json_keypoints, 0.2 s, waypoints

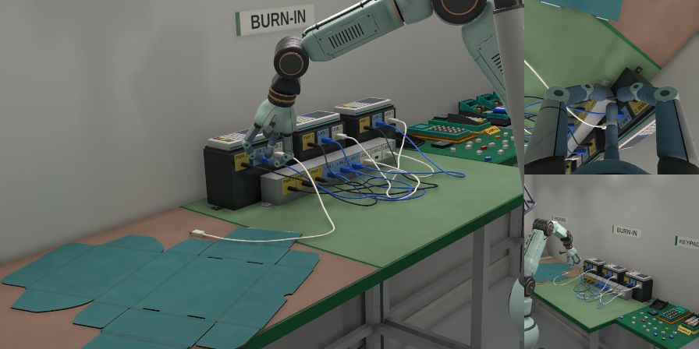R 520 265 935, 36 1 -93, 93 5 36, 16, tips 0 -16 133, 14 9 133, -14 8 133. Base. Camera -580 1333 1338, 69 -67 -27, -70 -71 -6
{"arm": {"points": [476.5, 263.1, 1046.7, 502.8, 263.6, 928.2, 536.7, 265.5, 941.4], "thumb": [0.0, -16.1, 133.0], "index": [14.0, 8.6, 132.8], "middle": [-13.9, 8.3, 132.8]}, "base": [0.0, 0.0, 0.000]}

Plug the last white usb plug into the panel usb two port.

{"arm": {"points": [459.2, 312.7, 1042.0, 484.6, 314.2, 923.3, 518.4, 316.9, 936.2], "thumb": [0.0, -15.4, 132.2], "index": [13.8, 8.6, 132.6], "middle": [-13.6, 8.0, 132.6]}, "base": [0.2, 0.0, 0.000]}
